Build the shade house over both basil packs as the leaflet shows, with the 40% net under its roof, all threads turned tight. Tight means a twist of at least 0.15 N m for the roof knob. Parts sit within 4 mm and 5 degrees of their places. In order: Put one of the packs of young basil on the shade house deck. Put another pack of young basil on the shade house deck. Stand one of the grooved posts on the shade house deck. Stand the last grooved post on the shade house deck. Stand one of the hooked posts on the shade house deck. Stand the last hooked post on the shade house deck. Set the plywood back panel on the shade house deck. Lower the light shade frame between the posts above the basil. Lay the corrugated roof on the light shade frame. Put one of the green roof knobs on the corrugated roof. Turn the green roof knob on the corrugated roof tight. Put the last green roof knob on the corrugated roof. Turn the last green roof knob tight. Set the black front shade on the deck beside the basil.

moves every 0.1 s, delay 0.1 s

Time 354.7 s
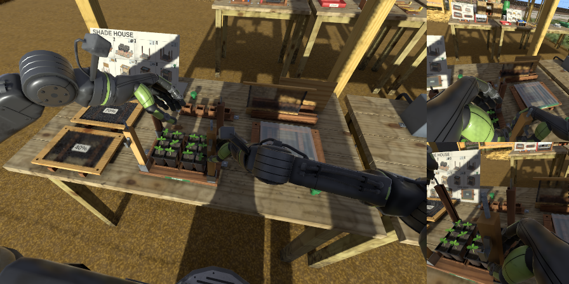C550 R498612334436576513521502598017t514530624i522562625m504563625r487557622l472558609e597584282 L476574336569572489483501401042t515482624i521425626m503424625r487424622l472422610e377567281 E511550

R501502499
R501502499
hold
R501500499
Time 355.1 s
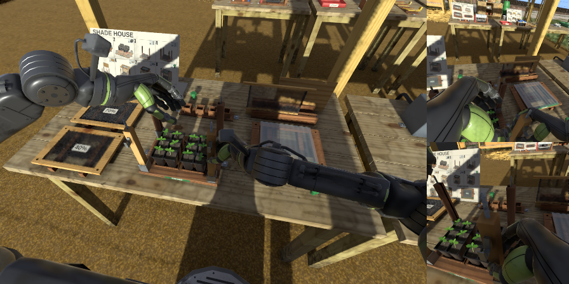C550 R498613334436576513521501598017t514530624i522562625m504563625r487557622l472558609e597585281 L476574336568572489483501401042t515482624i521425626m503424625r487424622l472422610e377567281 E511550

Rt502513497m500494498
hold
R501500499
R501507499e500501499
